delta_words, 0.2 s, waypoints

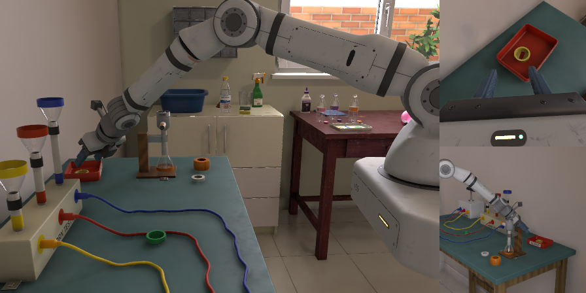R -376 320 1019, -60 69 41, 56 0 83, 56. Camera 398, 0 26 96, 100 -1 0

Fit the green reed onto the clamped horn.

R right 63 down 3 near 82 tipnear 1 ccw 2 tipright 2 open 5
